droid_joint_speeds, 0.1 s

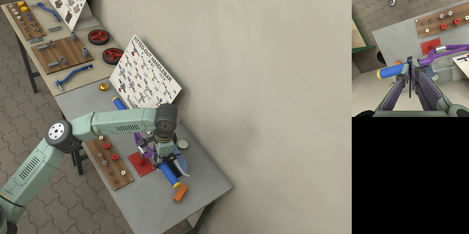R joints -29 111 73 64 78 113 156, 805 -51 259, 1 1 -100, 29 96 1, 4. Torso joints 599. Base. Camera 404 -501 1263, 44 45 -78, 82 -56 14

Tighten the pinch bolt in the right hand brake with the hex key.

[0.01, 0.05, 0.02, -0.05, -0.04, 0.01, -0.50, 1.00, 0.000, 0.000, 0.000, 0.00]
